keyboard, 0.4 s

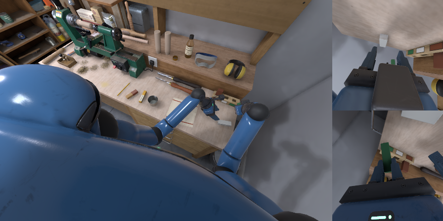R 447 576 339, 32 76 56, -92 39 -1, 23. L 323 637 321, 69 71 -14, 20 0 98, 59. Base. Camera 902, 0 88 48, 100 0 0

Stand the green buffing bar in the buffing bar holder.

R> d16 r3 w30 i7 e11 j9 x23
